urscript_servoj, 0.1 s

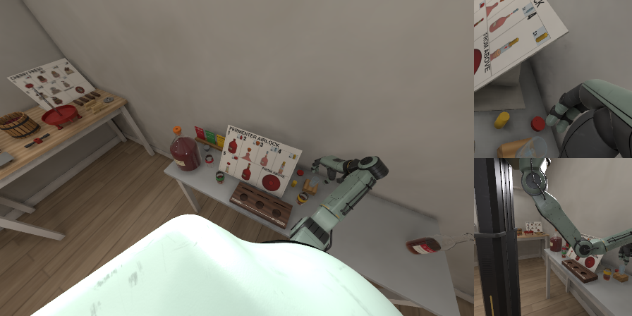R joints 0 33 79 35 -97 -61, 689 125 153, 0 0 -100, 34 94 0, 55, tips 19 19 149, 31 93 150, 8 94 150, -13 48 79. Torso joints 648. Camera 77 58 861, 39 48 -79, 78 -63 0
servoj([-0.0032, 0.5845, 1.3855, 0.6086, -1.6904, -1.0560])
rq_move(132)
set_thumb([0.019, 0.019, 0.149])
set_index([0.031, 0.093, 0.150])
set_middle([0.008, 0.094, 0.150])
set_ring([-0.013, 0.048, 0.079])
set_torso([0.648])

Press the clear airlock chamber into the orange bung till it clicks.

servoj([-0.0041, 0.5845, 1.3876, 0.6075, -1.6909, -1.0552])
set_thumb([0.019, 0.018, 0.149])
set_ring([-0.014, 0.048, 0.079])
